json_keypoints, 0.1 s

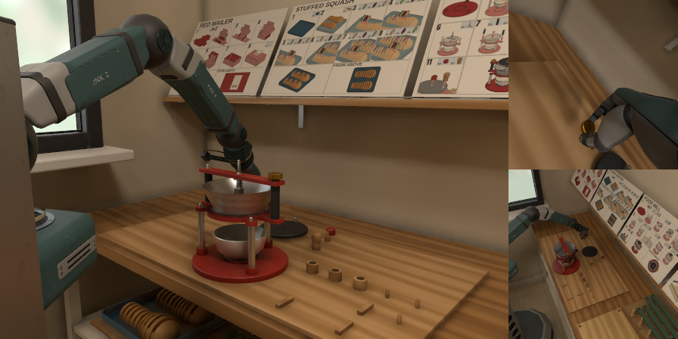R 713 -294 66, 0 0 -100, 90 -43 0, 12, tips 15 27 124, 15 65 126, 7 44 66. Base. Camera -472 -365 382, 98 4 -18, 4 -100 0
{"arm": {"points": [712.8, -294.1, 186.2, 698.3, -287.2, 66.2, 727.1, -300.9, 66.2], "thumb": [15.1, 27.4, 124.4], "index": [15.1, 64.9, 125.7], "middle": [6.7, 43.5, 65.6]}, "base": [0.0, 0.0, 0.000]}

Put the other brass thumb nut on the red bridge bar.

{"arm": {"points": [686.4, -285.6, 230.9, 677.1, -281.2, 110.9, 695.2, -289.9, 110.9], "thumb": [16.2, 36.1, 122.5], "index": [16.3, 56.5, 123.7], "middle": [6.7, 43.5, 63.9]}}
